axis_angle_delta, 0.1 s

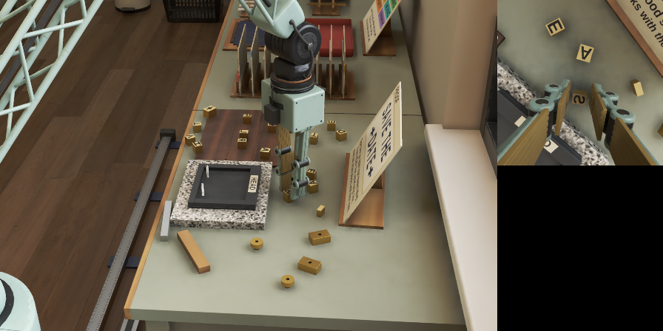R 568 -506 30, 0 0 -100, -75 -66 0, 30. Base. Camera -830 -664 923, 84 15 -51, 17 -99 -2

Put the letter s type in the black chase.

position: 0.0 0.0 -0.1; rotation: 0.01 0.00 -1.00 0.5; gripper: 1.2
base: 0.0 0.0 0.0
